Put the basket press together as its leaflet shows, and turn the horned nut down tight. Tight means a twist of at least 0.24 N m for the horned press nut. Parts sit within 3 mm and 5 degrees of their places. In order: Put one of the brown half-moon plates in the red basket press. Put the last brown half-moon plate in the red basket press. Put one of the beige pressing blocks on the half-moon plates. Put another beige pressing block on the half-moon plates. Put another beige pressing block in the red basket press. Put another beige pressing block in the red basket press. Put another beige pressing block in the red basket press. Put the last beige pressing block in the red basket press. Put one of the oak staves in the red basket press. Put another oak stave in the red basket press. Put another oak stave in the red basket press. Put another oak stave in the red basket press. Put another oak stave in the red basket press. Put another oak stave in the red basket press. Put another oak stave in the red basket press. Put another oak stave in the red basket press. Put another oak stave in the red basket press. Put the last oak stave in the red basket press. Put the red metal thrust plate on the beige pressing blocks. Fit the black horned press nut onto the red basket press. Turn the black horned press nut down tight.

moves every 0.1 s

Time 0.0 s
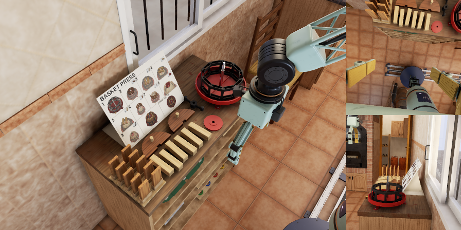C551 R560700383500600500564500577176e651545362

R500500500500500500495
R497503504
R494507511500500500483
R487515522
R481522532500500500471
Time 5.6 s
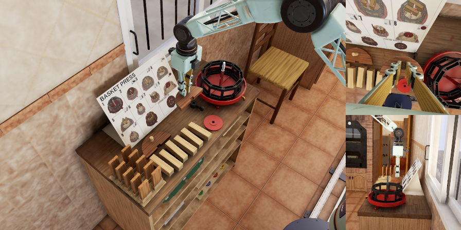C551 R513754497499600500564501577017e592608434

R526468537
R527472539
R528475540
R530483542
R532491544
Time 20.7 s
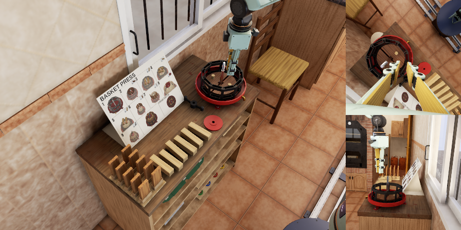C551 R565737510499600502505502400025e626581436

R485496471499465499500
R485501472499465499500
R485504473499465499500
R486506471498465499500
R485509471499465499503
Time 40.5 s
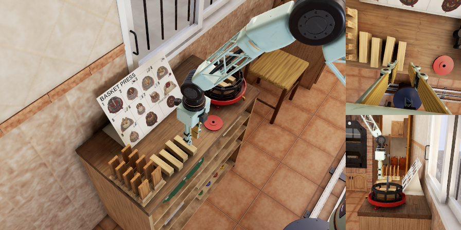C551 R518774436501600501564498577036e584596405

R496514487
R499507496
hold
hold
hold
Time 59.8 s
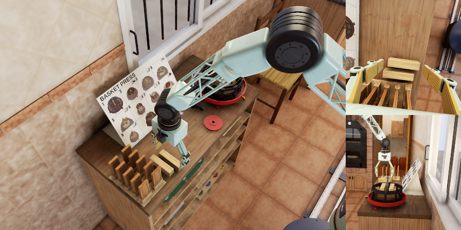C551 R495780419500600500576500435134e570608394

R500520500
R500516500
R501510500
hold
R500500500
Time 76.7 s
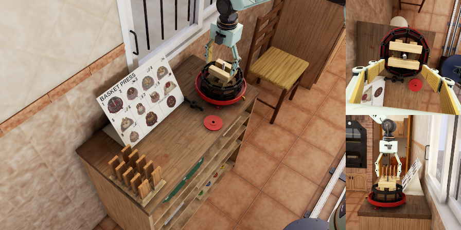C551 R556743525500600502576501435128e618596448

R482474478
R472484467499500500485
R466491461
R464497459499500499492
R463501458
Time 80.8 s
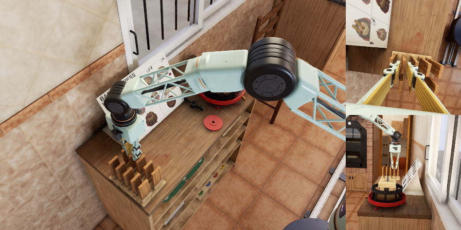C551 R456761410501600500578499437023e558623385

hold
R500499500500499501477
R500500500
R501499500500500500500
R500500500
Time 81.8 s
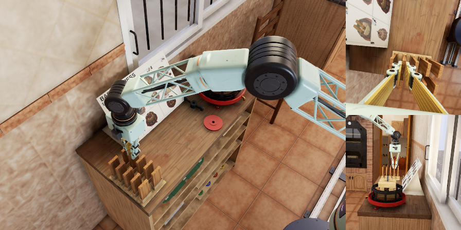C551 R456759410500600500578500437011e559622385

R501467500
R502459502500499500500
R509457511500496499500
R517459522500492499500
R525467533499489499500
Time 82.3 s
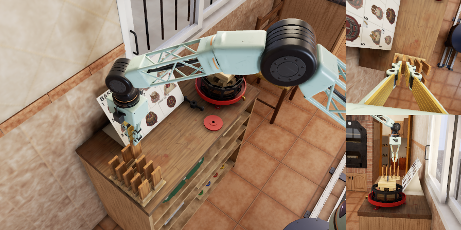C551 R461738416499600501583501444011e566611386

R530472538499487499500
R532477541500485499500
R533480542500484499500
R533482543500484499500
R533482544501485498500
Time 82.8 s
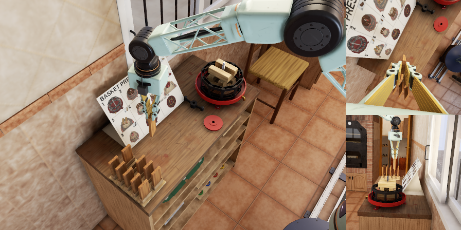C551 R478727437499600499595501469011e579598397

R534483543501485498500
R534484543501485499500
R535486544501484499500
R534486544501484499500
R535488544500484498500
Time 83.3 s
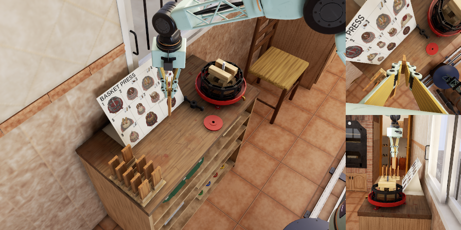C551 R496719460499600500600501497011e592590407

R534489544500484499500
R534489545501484499500
R535490544501484499500
R535491544501484499500
R535492545501484499500
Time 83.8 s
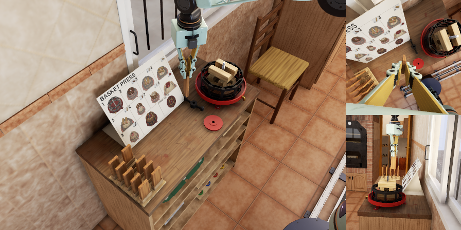C551 R514714483499600499596501527011e603586418

R535492545501484499500
R535493545501484499500
R535494544501484499500
R535494545501484499500
R535495545501484499500
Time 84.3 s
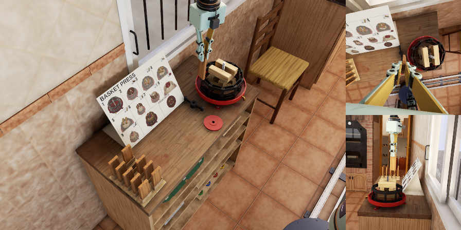C551 R533711507499600499584501554011e613586430

R535496545501484499500
R535496545501484500500
R535496545501484500500
R535497545501484500500
R535498545501484499500
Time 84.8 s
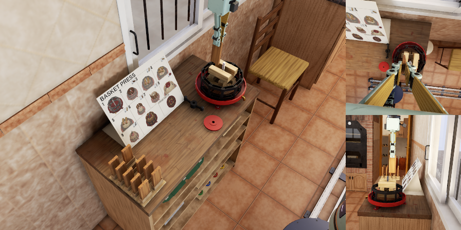C551 R552709530499600499564502577011e622588442

R535499545502484499500
R535502544502484499500
R533513541501485500500
R528526537501487500500
R521541528501491499500
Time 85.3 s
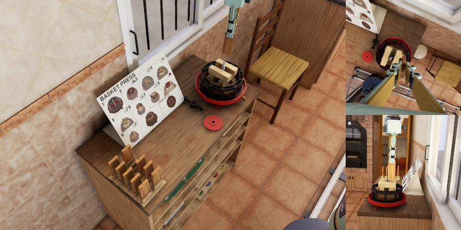C551 R569716551499600498541502591011e629596456

R513546517502494499500
R506540508
R501529502502499500500
R499513498
hold
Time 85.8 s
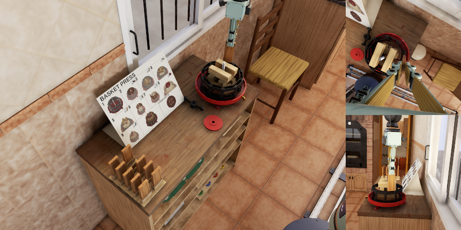C551 R571731555500600500538500593011e629602461

hold
hold
R500502500
R500504500
R500507500
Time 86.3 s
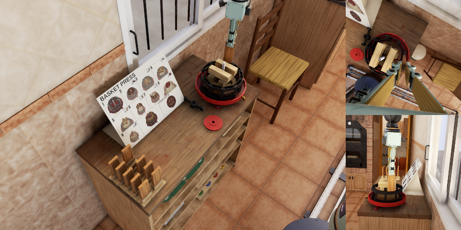C551 R571732554500600500538500593011e629602461

R500510500
R500518500
R500527500
R500534500
R500533500
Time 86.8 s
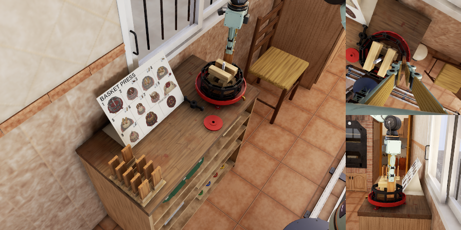C551 R571744554500600500538500593011e627607464

R500526500
R500520500
R500513500
R500510500
R500506500
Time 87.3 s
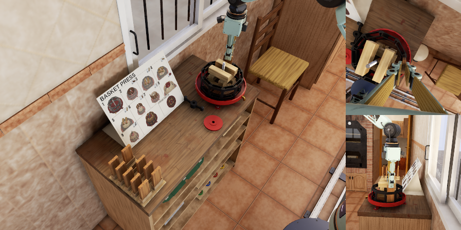C551 R571753554500600500538500593011e626611467

hold
hold
R500501500500500500510
R500501500500500500506
hold
hold
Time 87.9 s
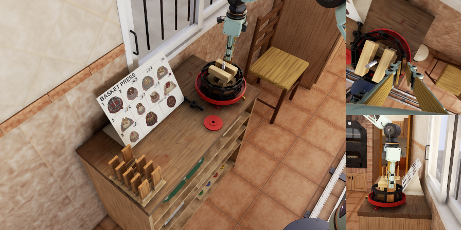C551 R571754554500600500538500593017e625611467

R500495500
R500486500
R500474499
R499464499
R493462493500498500500
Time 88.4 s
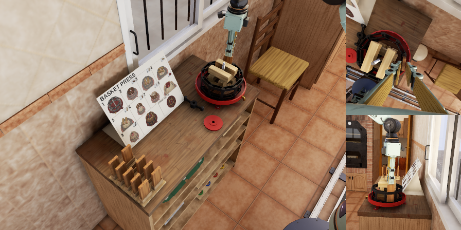C551 R571744554500600500538500593017e627607464

R484469482500495499500
R474479470500493499500
R467488462499491499500
R463495459499489500500
R462500457499489500500
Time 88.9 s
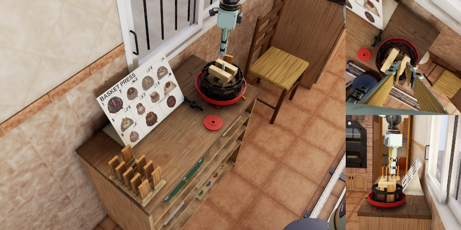C551 R557734539500600501525499597017e621599453

R463502457499489500500
R463502457499489500500
R462503458499489500500
R462503458499489501500
R463504457499489501500
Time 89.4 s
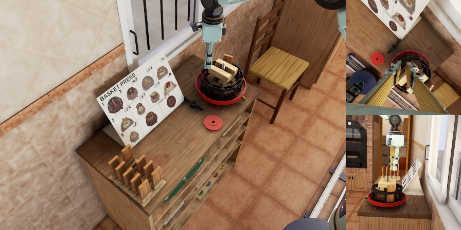C551 R537735517501600501505499600017e610596441

R463503457499489501500
R462503458499489500500
R462504458499489500500
R463504458499489501500
R463504457499490501500
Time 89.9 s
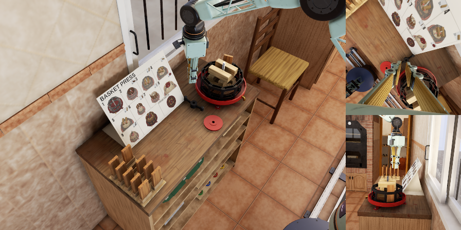C551 R518737495501600501485499599017e599597429

R463503458499490501500
R462504458499489501500
R463503458499489501500
R463504457499489501500
R463505457499489501500
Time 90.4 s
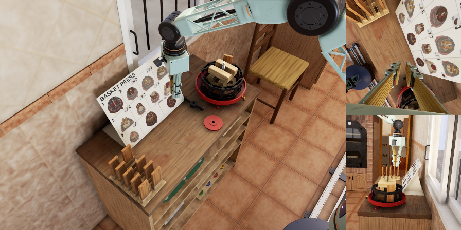C551 R498739472501600501466500594017e587600417

R463505458499489501500
R463504458499489501500
R462504458499489501500
R463505457499489501500
R462505457500489501500
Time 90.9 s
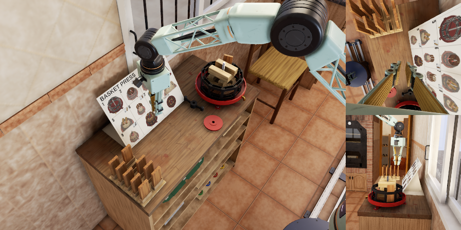C551 R478741450501600500447500585017e575607406

R463505458500489501503
R463506458499490501500
R463507458499490502505
R463508458499489502500
R463509459500489501500
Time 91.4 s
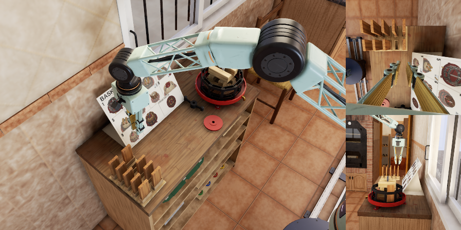C551 R459744428501600500432500573022e563618394

R464513460500490501500
R470515466499492501500
R480515478499494502500
R490512490
R497506497
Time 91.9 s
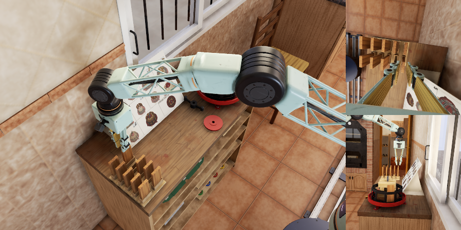C551 R446751413501600500423501564022e554631386

R499501500
hold
hold
R501510501500499500500
R501520501
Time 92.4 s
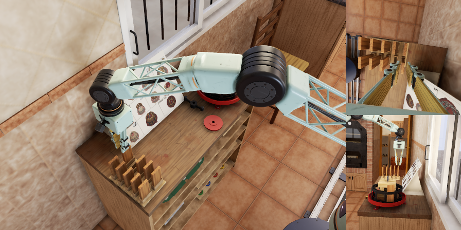C551 R445752413500600500423500563022e554631386

R500526501
R500522501
R500512500
R500505500
hold
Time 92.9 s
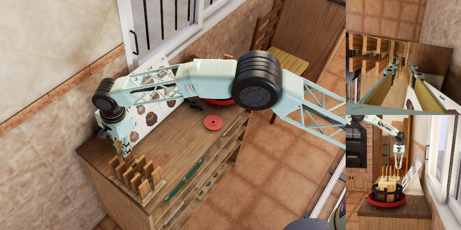C551 R445761413500600500422500563022e553635387

R500500500500500500478
R500500500
hold
hold
hold
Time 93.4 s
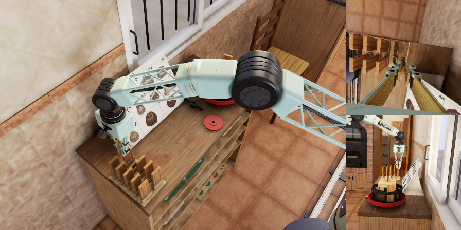C551 R445761414500600500422500563011e553635387

hold
R500498500
R500491500
R500481500
R501467500
R502459502
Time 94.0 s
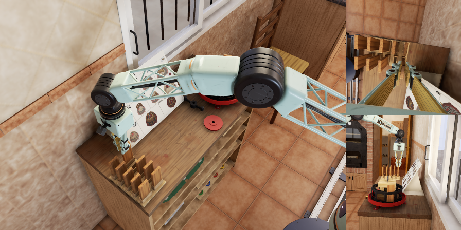C551 R446754414500600500422500563011e554631387

R508459511500501500500
R515467521500503500500
R524476533499505499500
R530482540499505499500
R532487543499505499500
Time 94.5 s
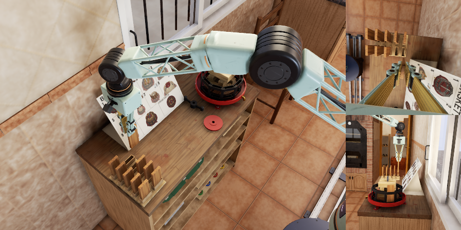C551 R455738426499600500426500567011e563618393

R532487543500506499500
R532486543501506499500
R532486544501506499500
R533486544501506499500
R533487544500505499500
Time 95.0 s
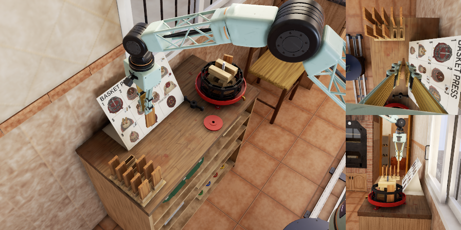C551 R472731449499600500434499575011e575607404

R533487543500505498500
R532486543501506498500
R532487543501506499500
R533488543501506499500
R533487544500506499500
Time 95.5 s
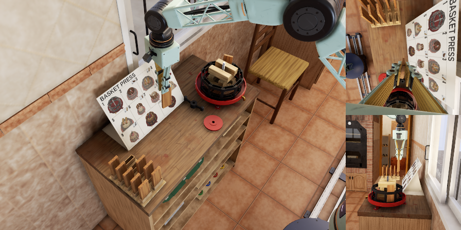C551 R489724471499600500442500581011e586600416

R532488544500505499500
R532488544501505499500
R532489544501506499500
R533488543501506499500
R533488544501506499500
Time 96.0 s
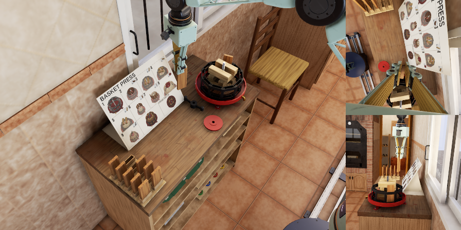C551 R506718494499600499450500587011e597597427

R533488544501506499500
R532489544501506499500
R532490544501505499500
R532490544501505499500
R532490544501506500500
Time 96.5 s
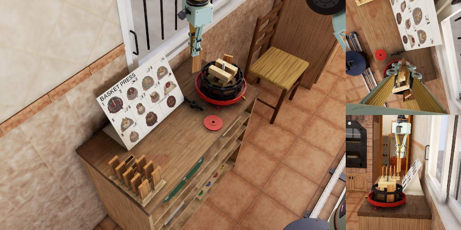C551 R524712517500600500459500591011e606598438

R533490544500506500500
R533490544501506500500
R533491544501506499500
R532495543501506499500
R531502543501505499500
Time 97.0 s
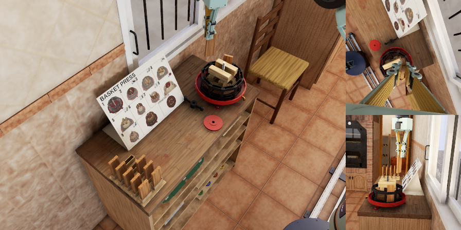C551 R541707540500600499470501595011e615602451

R528516538501505499500
R523530531501504500500
R515544521501503500500
R509547512
R503540505
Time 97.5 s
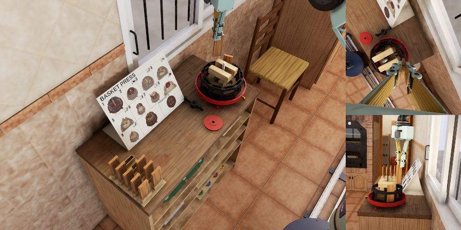C551 R552724555500600498476501597011e619611462

R501527501
R500513499
hold
hold
hold
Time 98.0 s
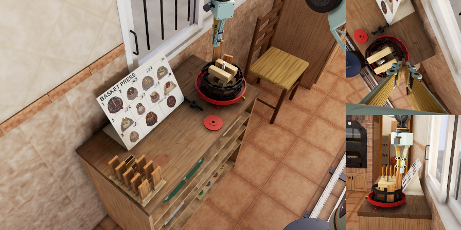C551 R552731555500600500476500597011e618612463

R499502500
R499504500500501500500
R500507500
R500509499
R500517500501500500500
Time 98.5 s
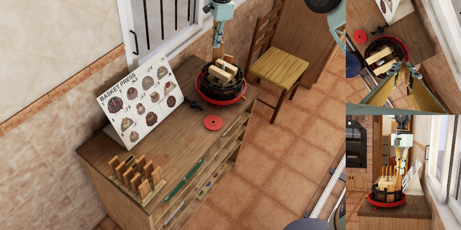C551 R552733555500600500477500597011e617613463

R500526500
R500533500
R500533500
R500527500
R500520500
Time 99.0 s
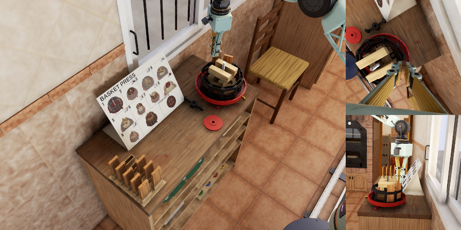C551 R552749555500600500477500597011e615619466

R500513500
R500511500
R500507500
hold
hold
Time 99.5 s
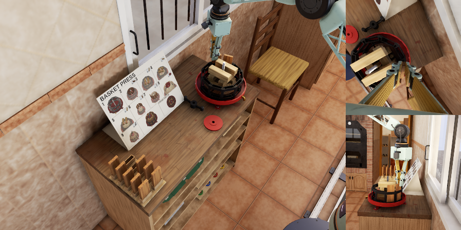C551 R552753555500600501477499597011e615621466

hold
R500500500500500500510
R500500500500500500506
hold
hold
hold
